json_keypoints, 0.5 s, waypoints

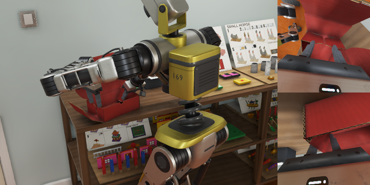R 457 -93 45, 58 5 -81, -1 100 6, 38. L 449 110 80, 1 -14 -99, 100 0 1, 59. Base. Camera -781 866 718, 71 -59 -38, -66 -75 -4
{"right": {"points": [387.3, -99.9, 142.2, 457.6, -122.4, 43.3, 456.8, -64.5, 46.5]}, "left": {"points": [447.1, 126.5, 199.1, 488.2, 109.9, 80.8, 409.6, 109.8, 79.7]}, "base": [0.0, 0.0, 0.000]}

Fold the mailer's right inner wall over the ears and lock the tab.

{"right": {"points": [390.4, -101.6, 137.1, 458.8, -121.0, 38.9, 459.7, -85.4, 38.9]}, "left": {"points": [449.9, 128.0, 191.1, 488.5, 111.6, 71.9, 409.1, 111.1, 72.7]}, "base": [-0.3, 0.0, 0.000]}
